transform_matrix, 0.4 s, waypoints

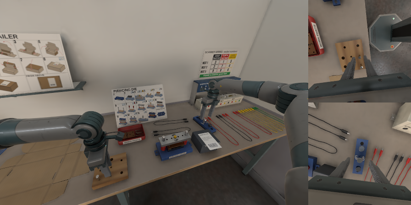R 659 -555 891, 0 0 -100, 18 -98 0, 76. L 431 118 892, 0 0 -100, -100 -5 0, 32. Base. Camera 143 -23 1377, 84 -20 -50, -24 -97 0
right matrix: 0.984 0.178 0.002 0.659 0.178 -0.984 0.000 -0.555 0.002 0.000 -1.000 0.891; gripper: 0.076
left matrix: 0.054 -0.999 -0.002 0.431 -0.999 -0.054 -0.001 0.118 0.001 0.002 -1.000 0.892; gripper: 0.032
base: 0.000 0.000 0.000

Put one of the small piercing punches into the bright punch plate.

left matrix: 0.054 -0.999 -0.001 0.431 -0.999 -0.054 -0.001 0.118 0.001 0.001 -1.000 0.864
